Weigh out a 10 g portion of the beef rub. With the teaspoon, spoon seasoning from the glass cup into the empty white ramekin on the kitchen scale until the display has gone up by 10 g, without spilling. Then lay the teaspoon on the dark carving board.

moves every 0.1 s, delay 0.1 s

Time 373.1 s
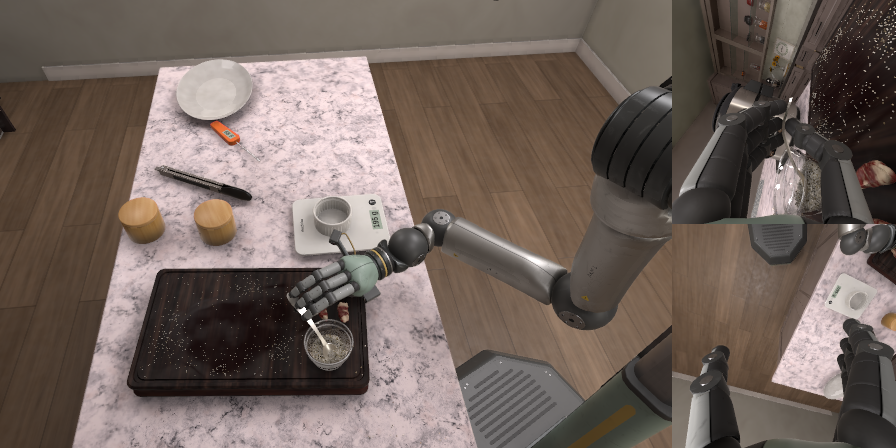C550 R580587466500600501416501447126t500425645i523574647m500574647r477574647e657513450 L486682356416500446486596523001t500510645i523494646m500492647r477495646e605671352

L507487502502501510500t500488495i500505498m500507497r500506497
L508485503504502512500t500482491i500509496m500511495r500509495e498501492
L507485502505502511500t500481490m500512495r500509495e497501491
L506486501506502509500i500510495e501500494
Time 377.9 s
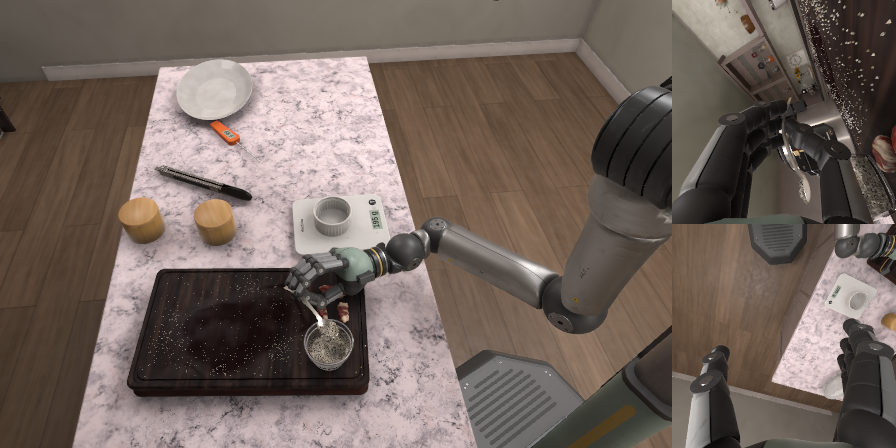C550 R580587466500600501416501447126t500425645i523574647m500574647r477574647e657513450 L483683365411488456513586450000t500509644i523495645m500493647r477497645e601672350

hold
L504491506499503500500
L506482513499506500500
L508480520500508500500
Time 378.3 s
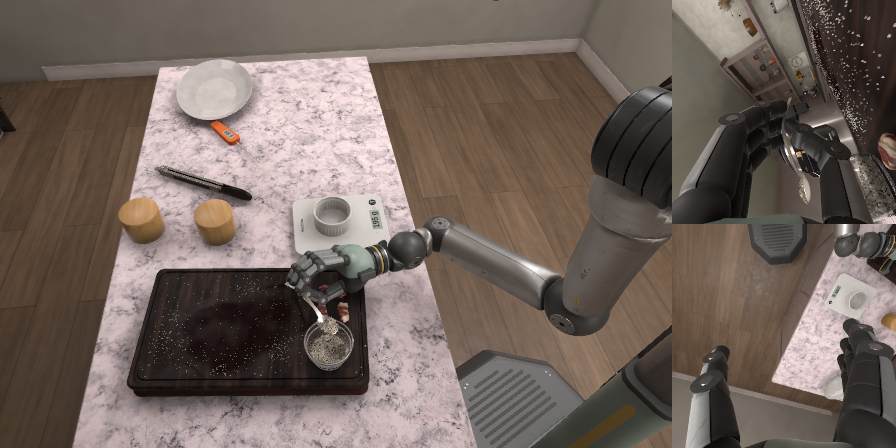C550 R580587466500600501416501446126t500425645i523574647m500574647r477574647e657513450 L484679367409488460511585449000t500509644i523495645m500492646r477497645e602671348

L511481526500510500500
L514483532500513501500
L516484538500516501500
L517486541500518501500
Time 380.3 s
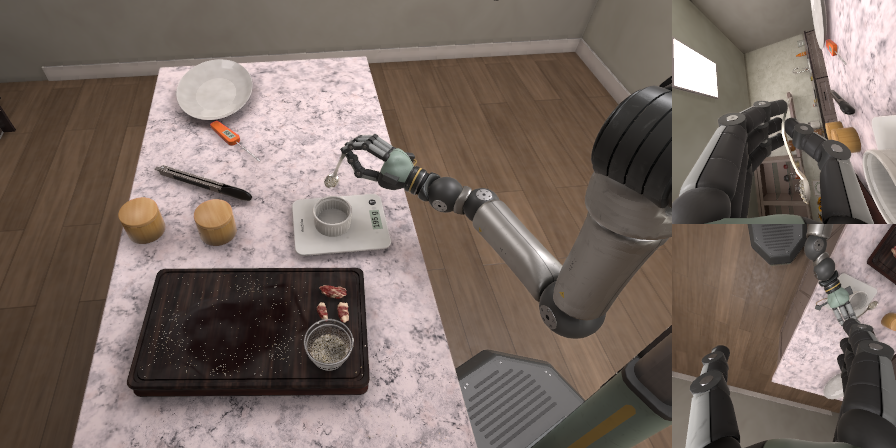C550 R580587466500600501416501446126t500425645i523574647m500574647r477574647e657513450 L509678453413487548474594479000t500509644i523495645m500492646r477497645e599672349

hold
L501499499
hold
hold
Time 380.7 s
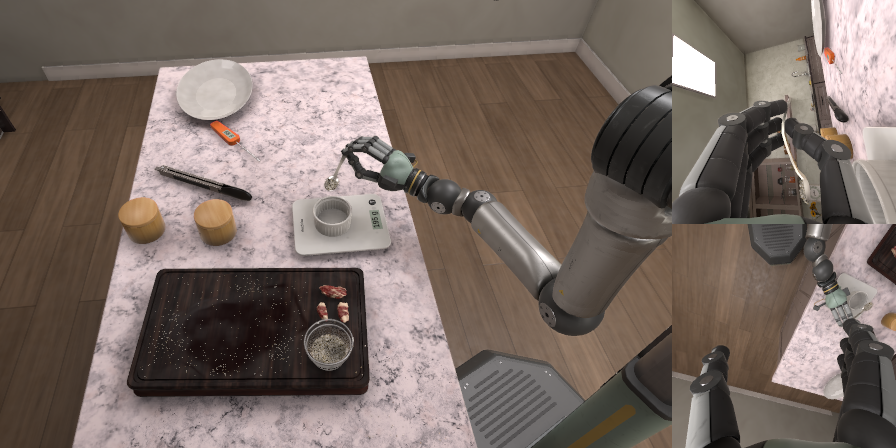C550 R580587466500600501416501447126t500425645i523574647m500574647r477574647e657513450 L509679454414488549475595480000t500509644i523495645m500492646r477497645e599672350

hold
L502500498505500497500
L503501497511501494500
L503500497514502493500
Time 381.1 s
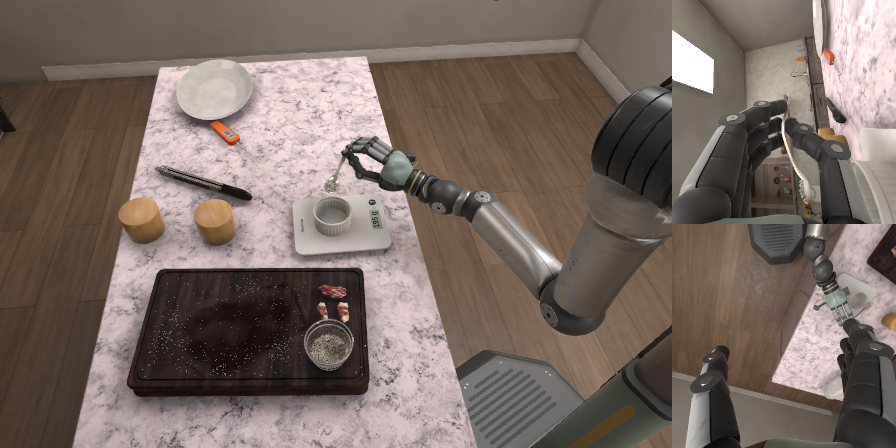C550 R580587466500600501416501446126t500425645i523574647m500574647r477574647e657513450 L509679454413488549478597485000t500509644i523495645m500492646r477497645e600672350

L503499496514502492500
L502499494514502492500e503500498
L501498493513502493500
L500498493513502493500
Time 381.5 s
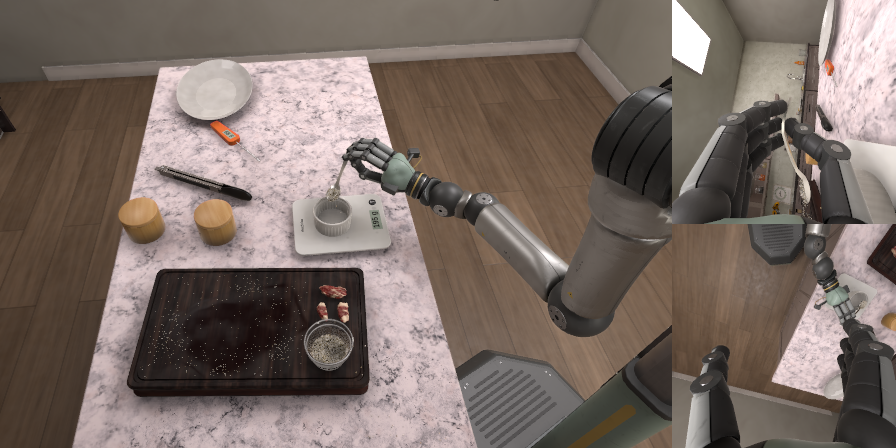C550 R580587466500600501416501446126t500425645i523574647m500574647r477574647e657513450 L510679452414488549490599507000t500509644i523495645m500492646r477497645e603671349

L499498493514502493500
L499497492514502493500
L499496492513502493500
L498495491514502492500
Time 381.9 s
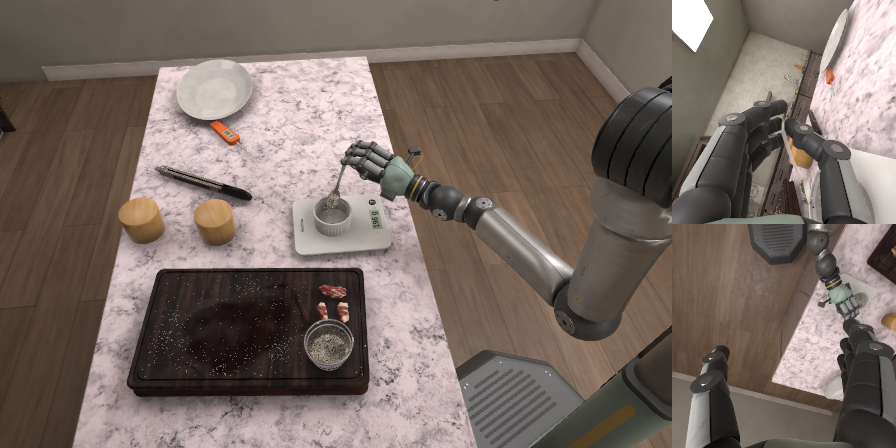C550 R580587466500600501416501447126t500425645i523574647m500574647r477574647e657513450 L509678448414488549503596529000t500509644i523495645m500492646r477497645e606671347

L497495490514502492500
L497495489513502493500
L497495490512501494500
L498496494508501496500
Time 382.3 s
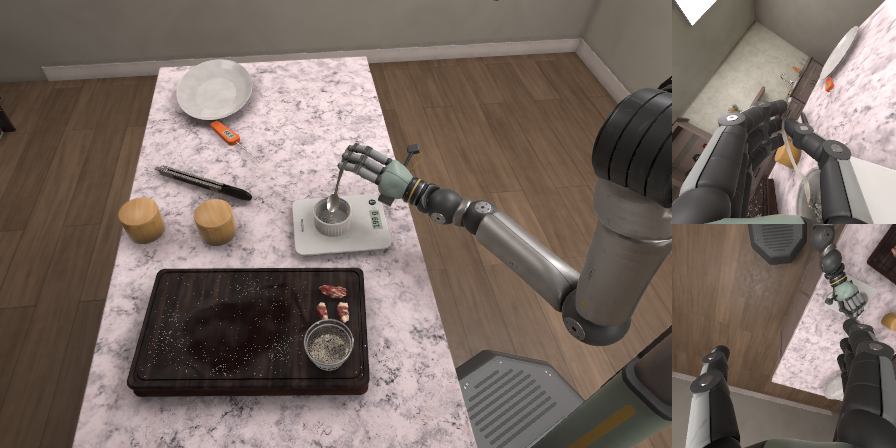C550 R580587466500600501416501446126t500425645i523574647m500574647r477574647e657514450 L507677444414488549514587547000t500509644i523495645m500492646r477497645e608670344

L500498497
hold
hold
L501499500
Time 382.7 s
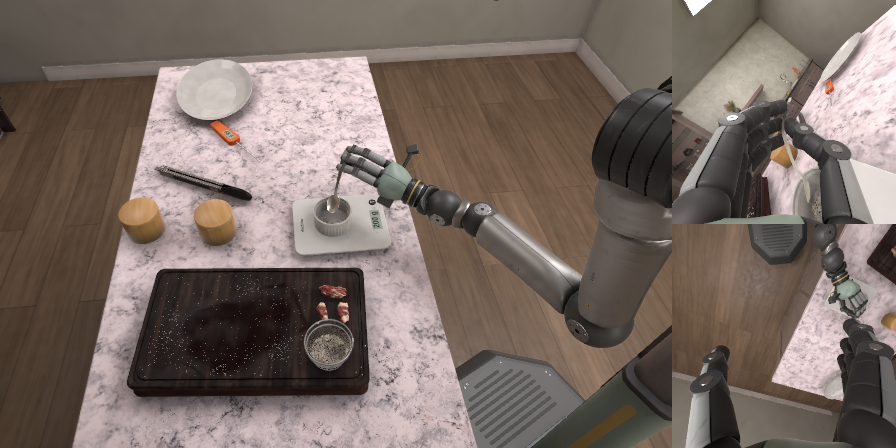C550 R580587466500600501416501447126t500425645i523574647m500574647r477574647e657514450 L507676444414488549516585549000t500509644i523495645m500492646r477497645e608670344

hold
hold
L501486492499499500500
L500474483499497501500
L498473472499495501500
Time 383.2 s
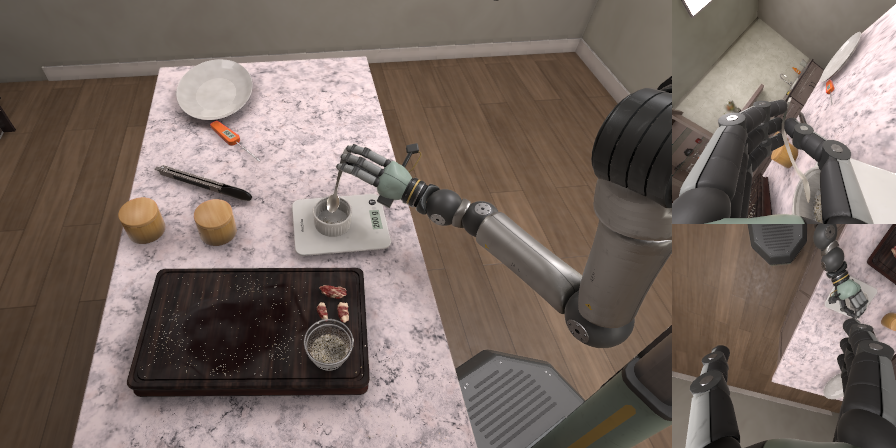C550 R580587466500600501416501446126t500425645i523574647m500574647r477574647e657514450 L507673442413488548515586549000t500509644i523495645m500492646r477497645e609670342

L495478463500492500500
L492481456501487500500e507497490
L489485453502484500500e503498494
L488489451502483499500e504499498
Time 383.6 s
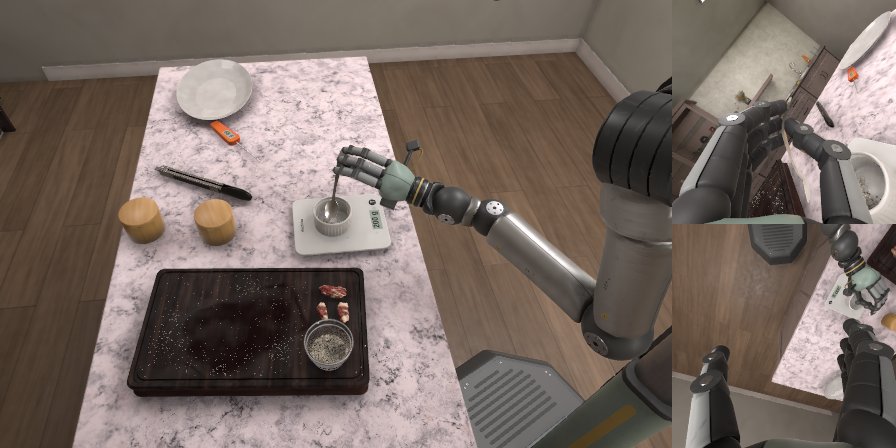C550 R580587466500600501416501447126t500425645i523574647m500574647r477574647e657513450 L504664425407488535508586551000t500509644i523495645m500492646r477497645e613668336

L489490450503483499500e499500496
L491491450502486500500e498499490
L493492449502489500500e503496486
L495492447502491500500
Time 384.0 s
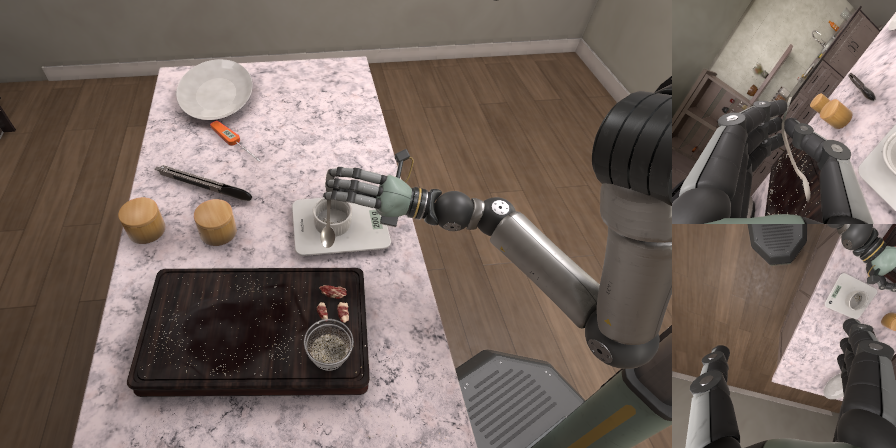C550 R580587466500600501416501447126t500425645i523574647m500574647r477574647e657514450 L499660406402488515498584554000t500509644i523495645m500492646r477497645e613668333

L496492448502493501500
L496494448502495501500
L496495450502495500500
L497498453502495500500
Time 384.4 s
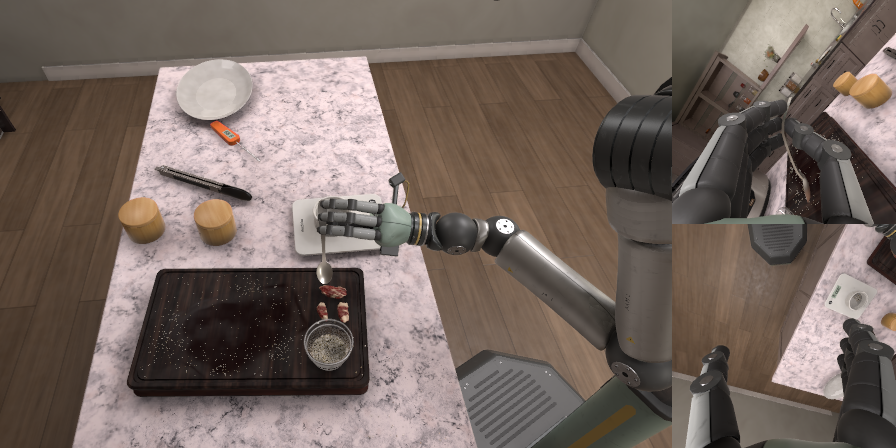C550 R580587466500600501416501447126t500425645i523574647m500574647r477574647e657514450 L496657380401488503492582556000t500509644i523495645m500492646r477497645e617663320

L498502457502495500500e511490486
L498507464502496500500e510492491
L499510471503497501500t500483491i500509496m500514493
L500507483502498501500
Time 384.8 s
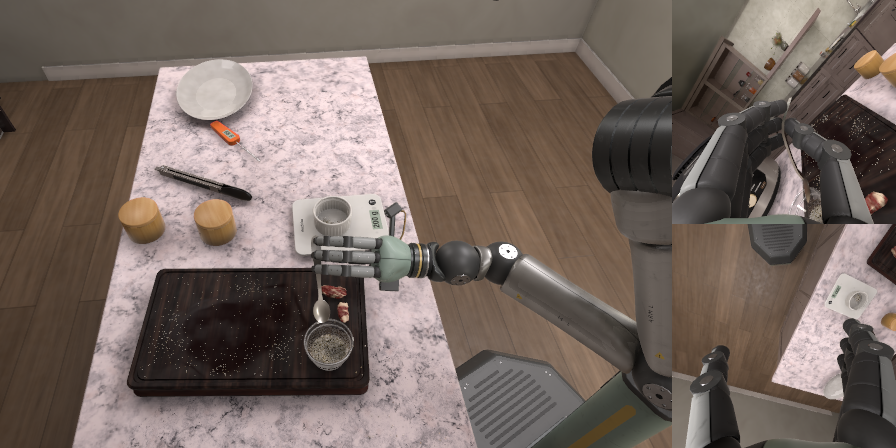C550 R580587466500600501416501446126t500425645i523574647m500574647r477574647e657514450 L494659364401488497489581558000t500509644i523495645m500492646r477497645e620659315

hold
hold
L502499500
hold
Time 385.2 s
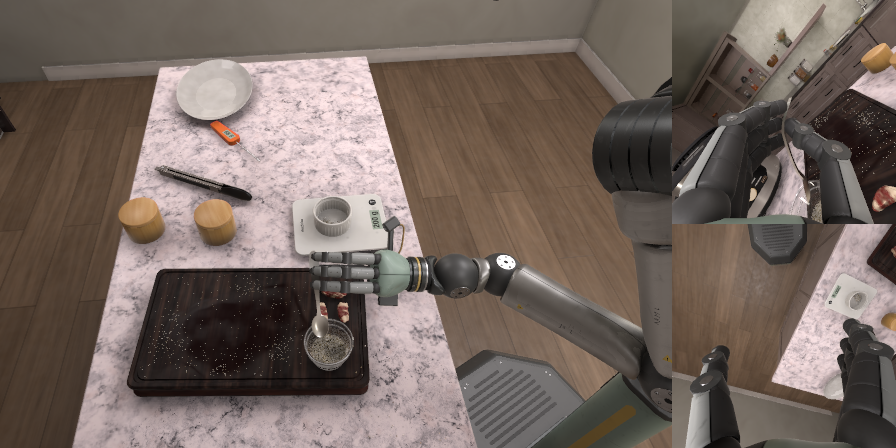C550 R580587466500600501416501446126t500425645i523574647m500574647r477574647e657514450 L494661360401487496487580559000t500509644i523495645m500493646r477497645e621659314

hold
L503510499
L504522499501500500500
L504524500
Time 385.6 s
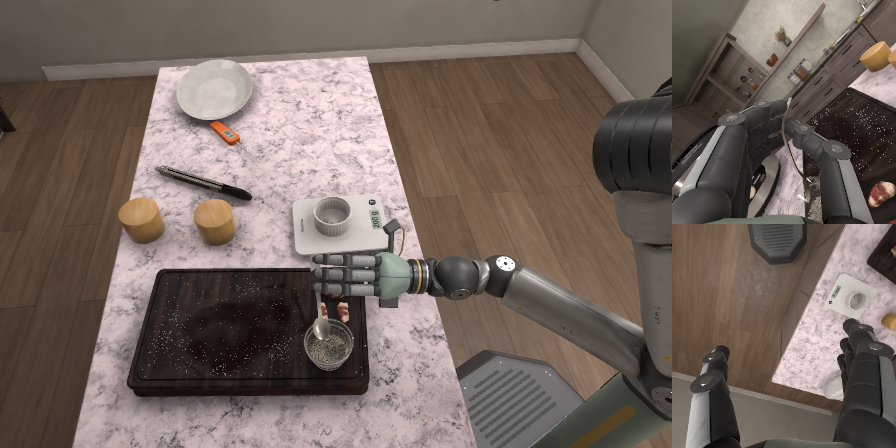C550 R580587466500600501416501446126t500425645i523574647m500574647r477574647e657514450 L494665359401488495487579560000t500509644i523495645m500493646r477497645e622659315

L503520500501500500500
L502516499
L502513499499500500500
L501509500497500499500
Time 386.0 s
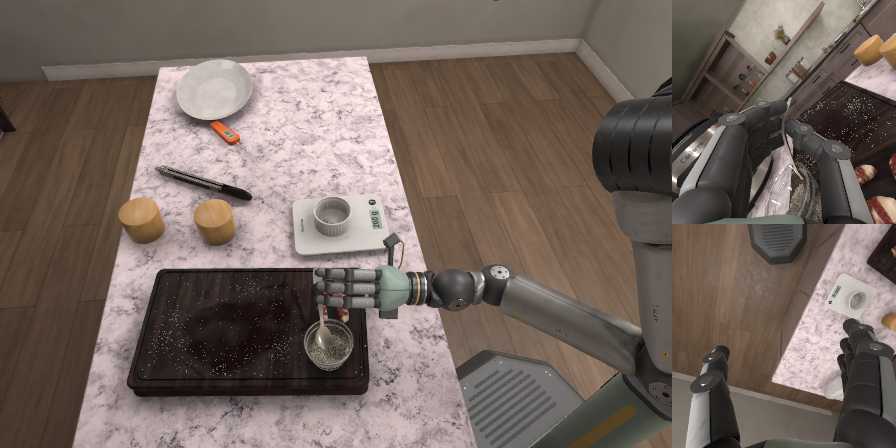C550 R580587466500600501416501447126t500425645i523574647m500574647r477574647e657514450 L495673359401488495487579560000t500509644i523495645m500493646r477497645e622659316

L501505501495499499500
L501505501492499500500
L501507502489499500500
L501507502489499499500
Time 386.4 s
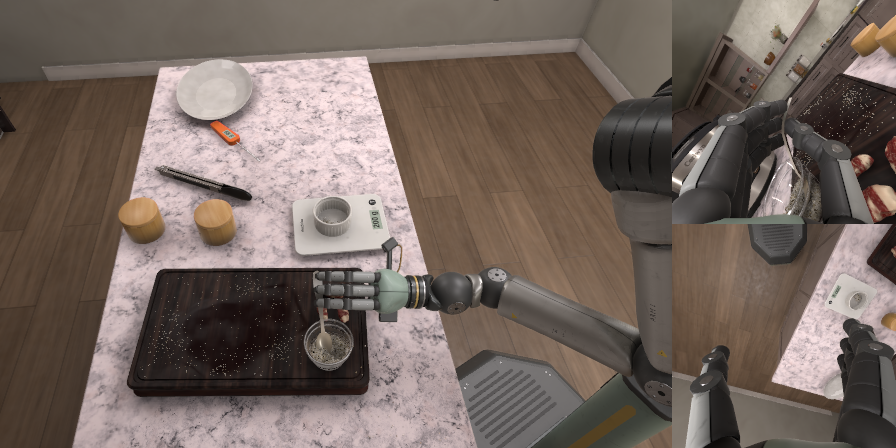C550 R580587466500600501416501446126t500425645i523574647m500574647r477574647e657514450 L495676360401488495487585552000t500509644i523495645m500493646r477497646e621660317

L502506501490499499500
L502505499491499500500
L502505498491499500500
L501506498491499500500
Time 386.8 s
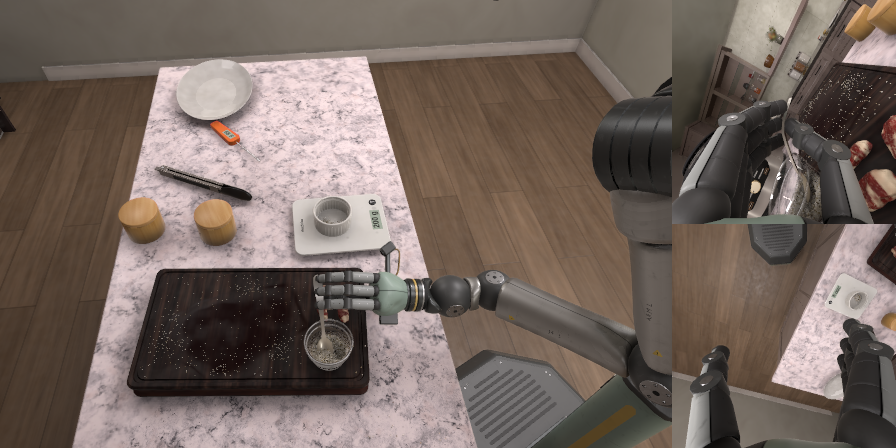C550 R580587466500600501416501447126t500425645i523574647m500574647r477574647e657514450 L495679360401488496487592536000t500509644i523495645m500493646r477497646e619661317

L501506499491499500500
L501505501490498499500
L501503503489498499500
L500502504488499499500
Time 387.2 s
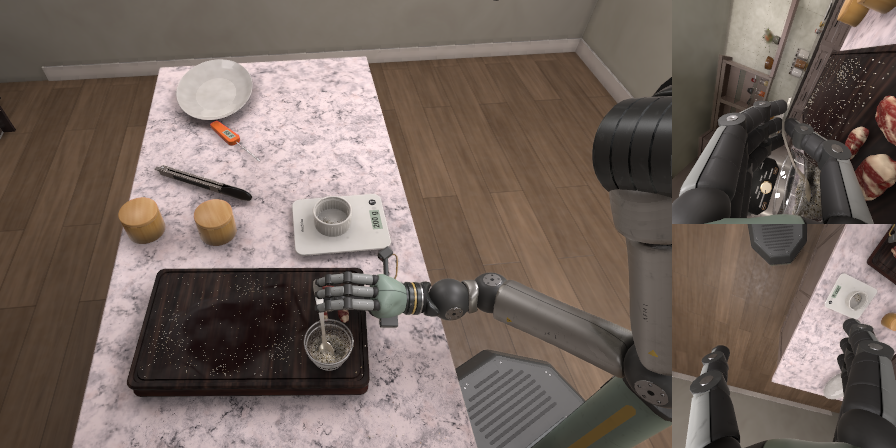C550 R580587466500600501416501446126t500425645i523574647m500574647r477574647e657514450 L495682361401488495487597522000t500509644i523495645m500493646r477497645e618661317

L499501505487499499500
L499501506485498500500
L499501507484498500500
L499500507484498499500
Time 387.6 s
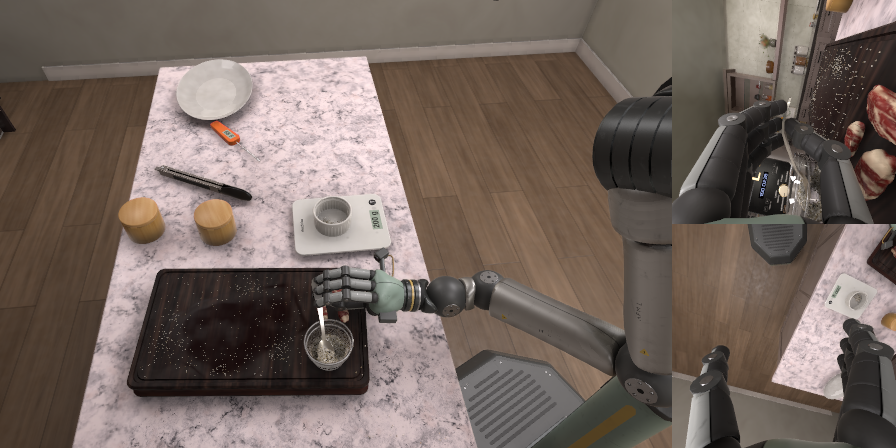C550 R580587466500600501416501446126t500425645i523574647m500574647r477574647e657514450 L494683363401488495487599503000t500509644i523495645m500493646r477497645e616662318

L499500506484498499500
L499499506485498499500
L499498507485498499500
L499498507484498499500e489503501
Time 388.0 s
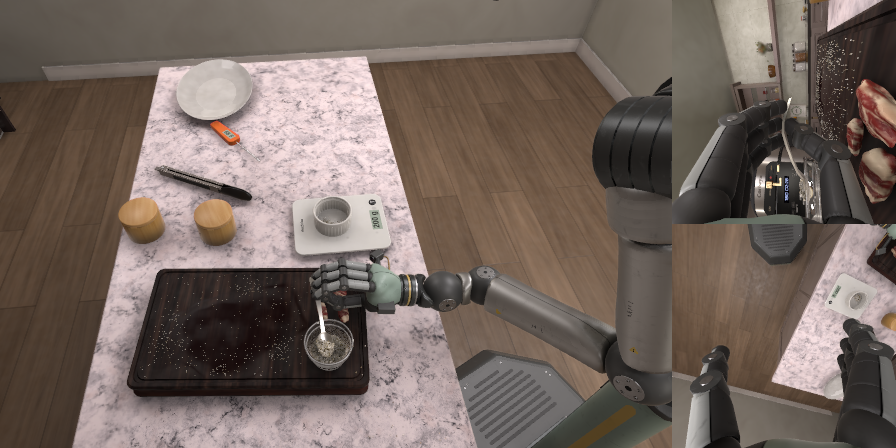C550 R580587466500600501416501446126t500425645i523574647m500574647r477574647e657514450 L493683366401488495490597476000t500509644i523495645m500493646r477497645e612664319

L499499505482498499500
L500499503482498499500
L501498502483498500500
L502498501490499500500
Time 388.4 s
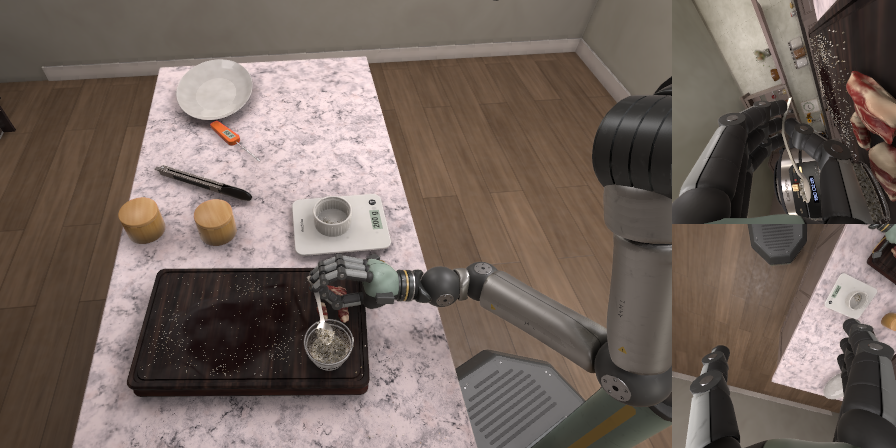C550 R580587466500600501416501446126t500425645i523574647m500574647r477574647e657514450 L492683368401488496492587451000t500509644i523495645m500493646r477497645e609664319

hold
hold
hold
hold
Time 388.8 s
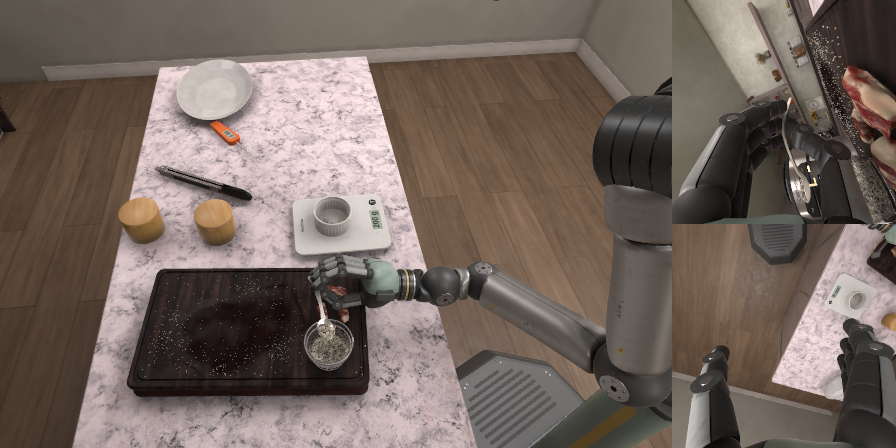C550 R580587466500600501416501446126t500425645i523574647m500574647r477574647e657514450 L492683368401488496492585449000t500509644i523495645m500493646r477497645e609664318

hold
hold
hold
hold
L503494505500501500500
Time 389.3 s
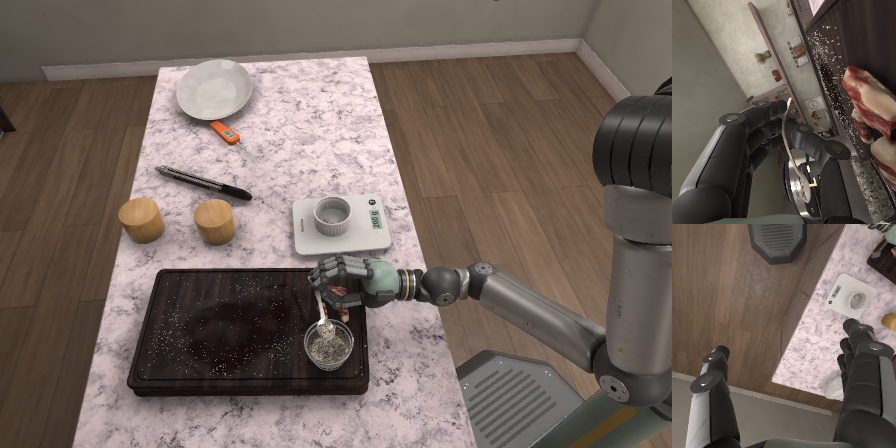C550 R580587466500600501416501447126t500425645i523574647m500574647r477574647e657514450 L492683368401488496492586449000t500509644i523495645m500493646r477497645e609664318

L504488512500502500500
L505486518500503500500
L506487524500505500500
L508488533500507501500
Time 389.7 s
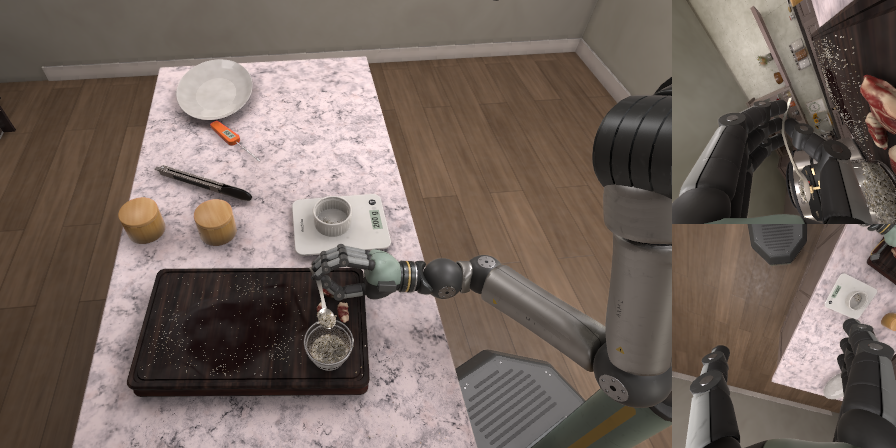C550 R580587466500600501416501446126t500425645i523574647m500574647r477574647e657514450 L494679374401488499490586449000t500509644i523495645m500493646r477497645e609665319

L509489541500508501500
L510490547500508500500
L511490551500509500500
L511492553501510500500
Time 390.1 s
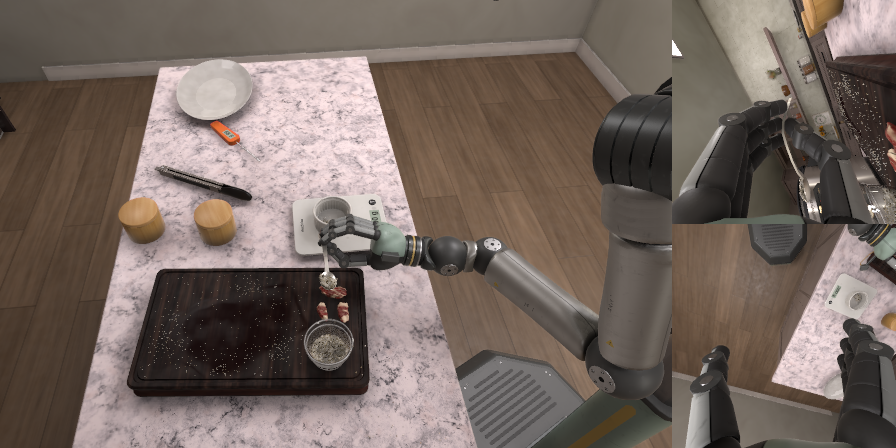C550 R580587466500600501416501447126t500425645i523574647m500574647r477574647e657514450 L497675390401488509485586451000t500509644i523495645m500493646r477497645e607666323

L512494553501511500500
L512496553501511500500
L512498552502510500500
L512501554503511499500
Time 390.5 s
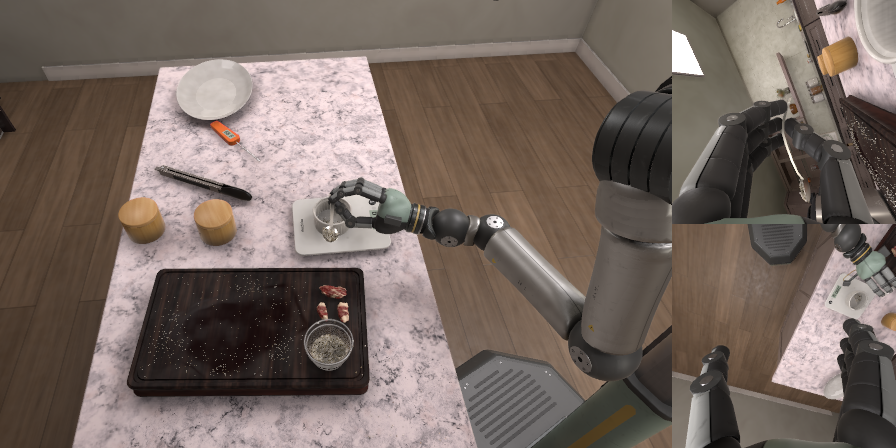C550 R580587466500600501416501446126t500425645i523574647m500574647r477574647e657513450 L502672417404488526477586455000t500509644i523495645m500493646r477497645e603670334

L512503553503511499500
L511505549504511498500
L511505545505510498500
L509506536505509498500
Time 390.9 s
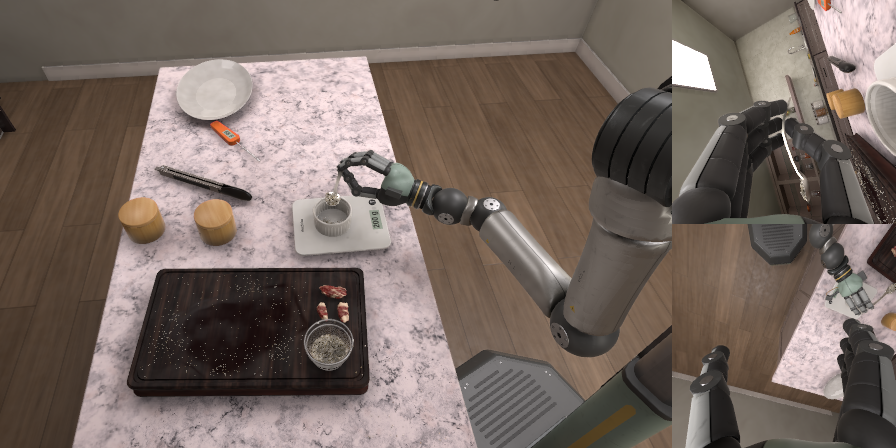C550 R580587466500600501416501447126t500425645i523574647m500574647r477574647e657513450 L507674440409488540472589464000t500509644i523495645m500493646r477497645e600671344

L508506528506507497500
L507508522507506496500
L506508516508505495500
L504505508505503497500
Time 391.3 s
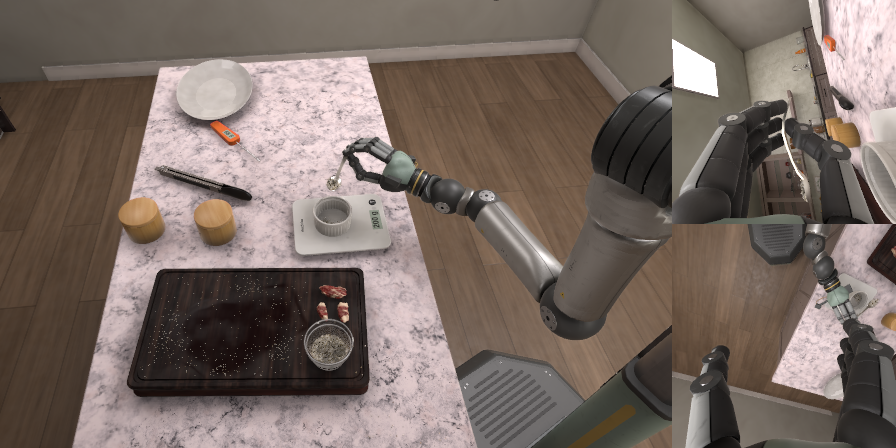C550 R580587466500600501416501446126t500425645i523574647m500574647r477574647e657513450 L510677451412488547473593474000t500509644i523495645m500493646r477497645e599672348

L502501502502502499500
hold
hold
hold
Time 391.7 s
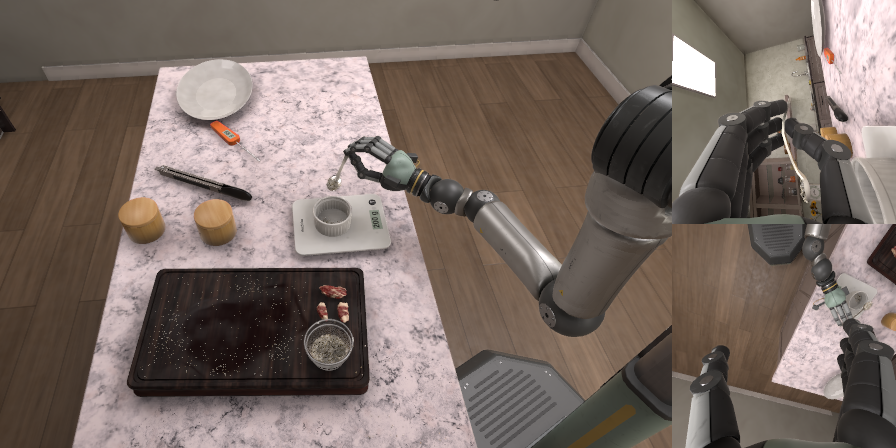C550 R580587466500600501416501447126t500425645i523574647m500574647r477574647e657513450 L510679454414488549475595480000t500509644i523495645m500493646r477497645e599672349

hold
hold
L501499499506500497500
L502500498511501494500
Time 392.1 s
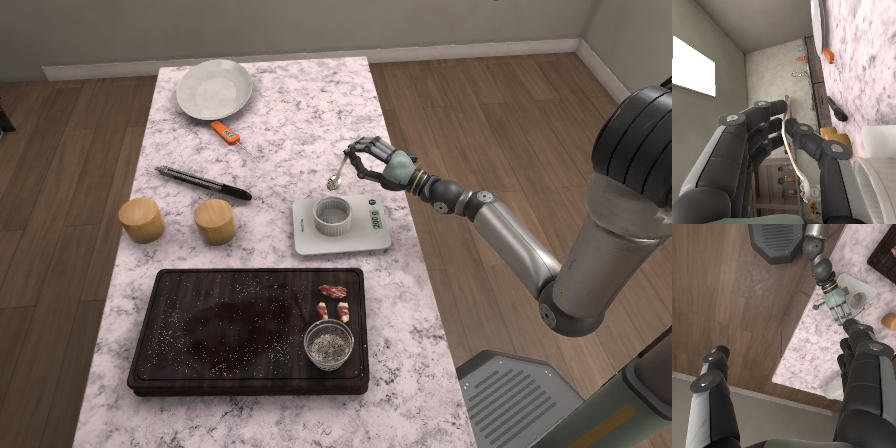C550 R580587466500600501416501447126t500425645i523574647m500574647r477574647e657513450 L510679454414488549476595481000t500509644i523495645m500493646r477497645e600672349

L502500497513502493500
L501499496514502493500
L501499495514502492500
L501498495514502492500
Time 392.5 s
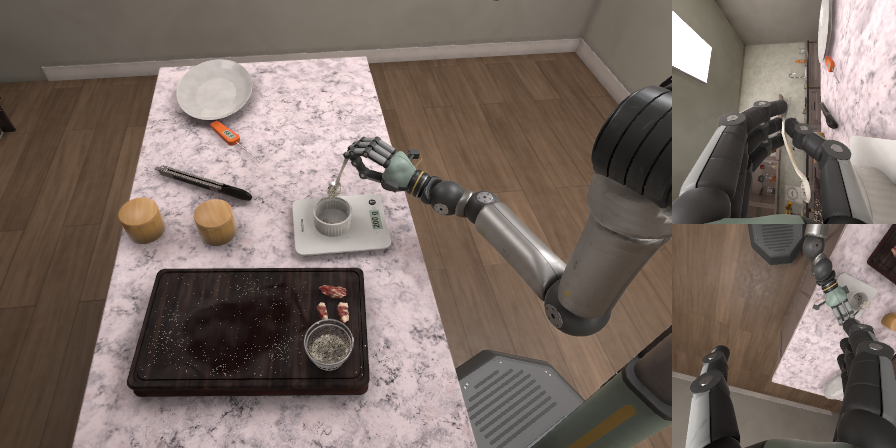C550 R580587466500600501416501447126t500425645i523574647m500574647r477574647e657513450 L510679453413488549485599498000t500509644i523495645m500493646r477497645e602671349

L500498494514502493500
L499498493513502493500
L498497492513502493500e501500496
L498496491513502493500e501500495
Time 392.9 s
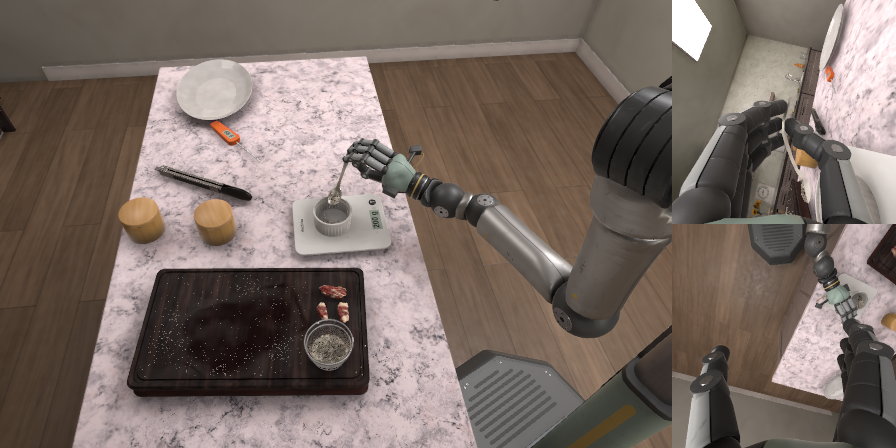C550 R580587466500600501416501446126t500425645i523574647m500574647r477574647e657513450 L510679450413488549499598522000t500509644i523495645m500493646r477497645e605671347

L498496491513502493500e503500496
L498495490514502493500e505499496
L497494489514501493500e504499496
L497494490512501493500e504499496
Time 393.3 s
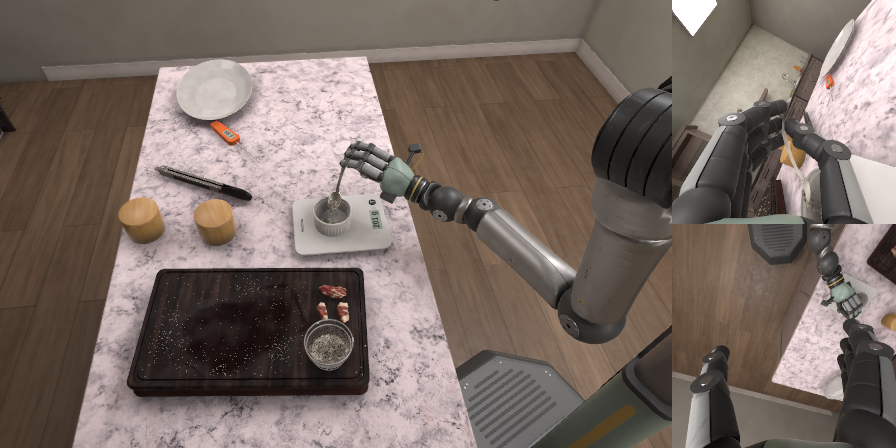C550 R580587466500600501416501447126t500425645i523574647m500574647r477574647e657513450 L508677446414488549510591541000t500509644i523495645m500493646r477497645e607671345

L498496493507501496500
hold
L501499500501500500500
hold
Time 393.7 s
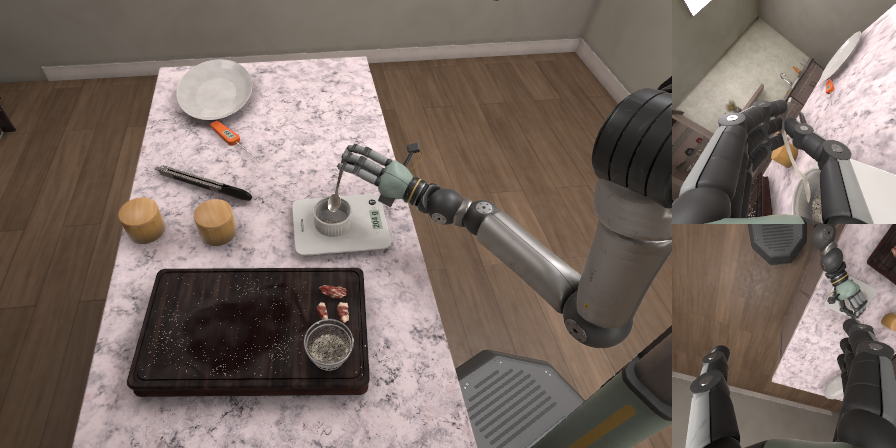C550 R580587466500600501416501447126t500425645i523574647m500574647r477574647e657514450 L507676444413488549515586549000t500509644i523495645m500493646r477497645e607670344

hold
hold
hold
hold
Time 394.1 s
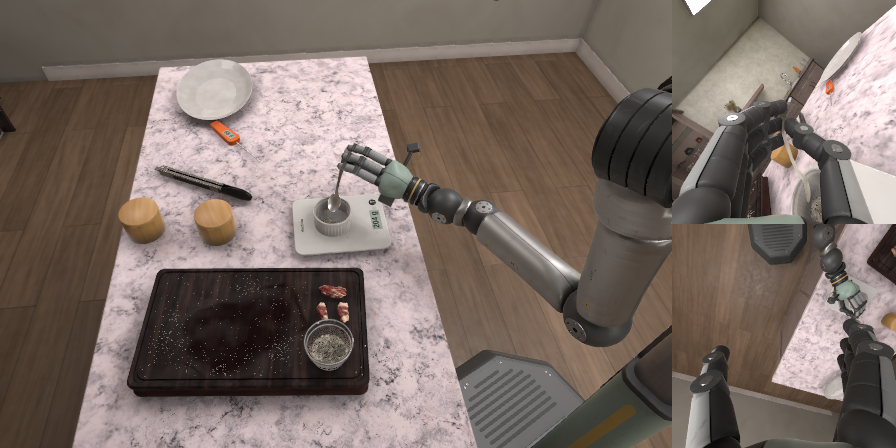C550 R580587466500600501416501446126t500425645i523574647m500574647r477574647e657514450 L507676444413488548515585550000t500509644i523495645m500493646r477497645e608670344

L501488492499499500500
L500477483498498501500
L498475473499494501500
L496479467500490500500
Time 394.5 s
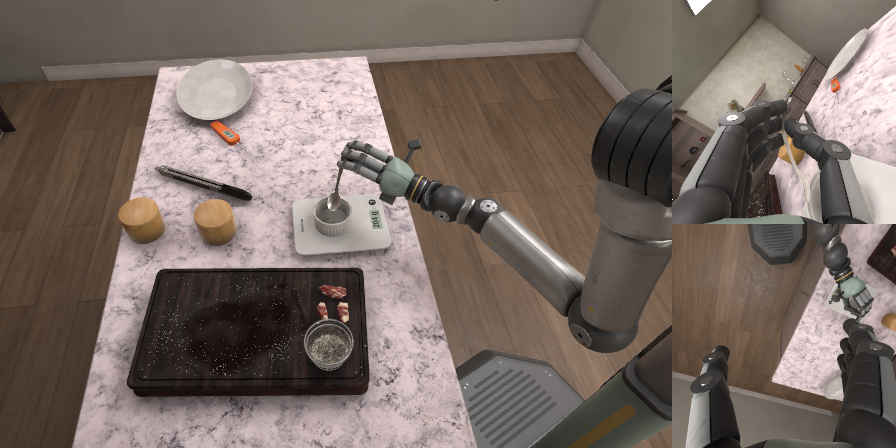C550 R580587466500600501416501447126t500425645i523574647m500574647r477574647e657514450 L507670439412488546514586548000t500509644i523495645m500493646r477497645e609670341

L493483465501487500500e504499498
L490487465501484500500e499501504
L489490466502482500500e495502509
L489492466502482500500e495502512
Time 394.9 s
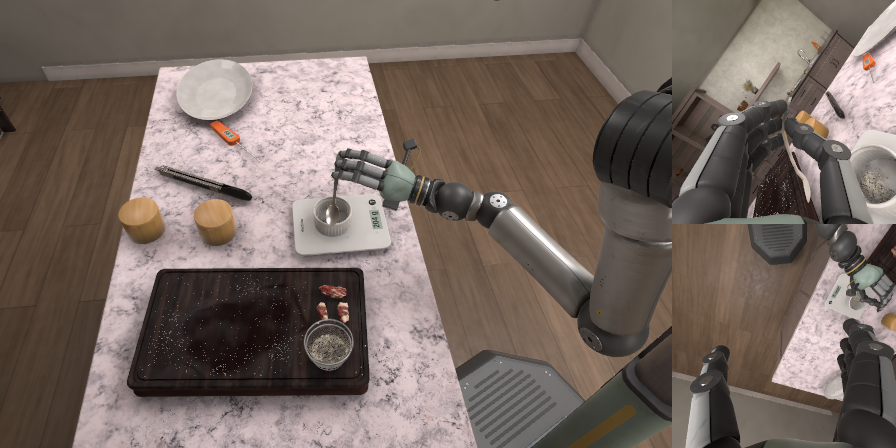C550 R580587466500600501416501446126t500425645i523574647m500574647r477574647e657514450 L502663422404488524502585552000t500509644i523495645m500493646r477497645e611669341

L489492462502482500500e491502509
L490492458502482500500e494502507
L492492454502485500500
L494492451502488500500
